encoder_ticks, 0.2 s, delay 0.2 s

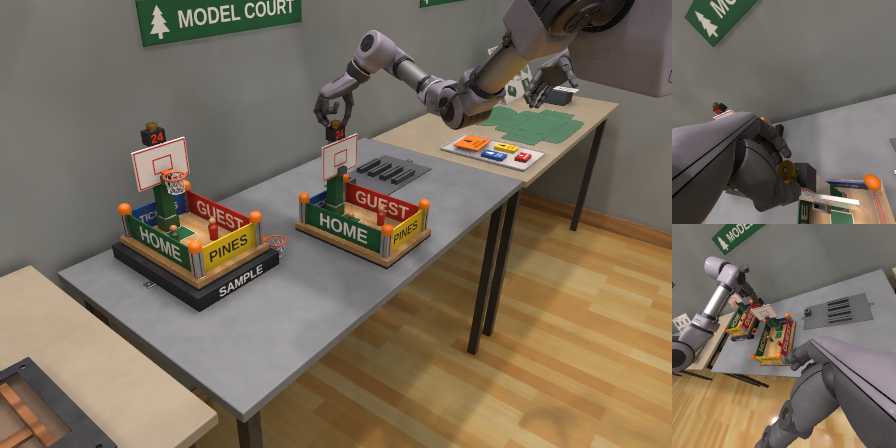R joints 1 50 128 97 -82 44, 349 -212 410, -57 67 -48, 82 38 -43, 96, tips 15 -12 123, 26 105 124, 5 106 125, -16 106 122, -40 102 103. L joints 40 -11 62 -39 -81 56, 661 248 313, 0 0 -100, -62 -78 0, 33, tips 15 -22 124, 23 -71 126, 5 -71 126, -11 -40 66, -27 -37 59. Torso joints 662. Base. Camera -505 947 753, 75 -45 -49, -51 -86 1
2054,2619,3505,3149,1113,2548,96,15,-12,123,26,105,124,5,106,125,-16,106,122,-40,102,103,2499,1920,2748,1599,1129,2691,33,15,-22,124,23,-71,126,5,-71,126,-11,-40,66,-27,-37,59,662,0,0,2048

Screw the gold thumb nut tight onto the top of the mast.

2054,2619,3505,3149,1113,2548,96,15,-12,123,26,105,124,5,106,125,-16,106,122,-40,102,103,2498,1919,2750,1598,1130,2689,25,15,-27,124,22,-65,126,5,-65,126,-11,-40,66,-27,-38,59,662,0,0,2048
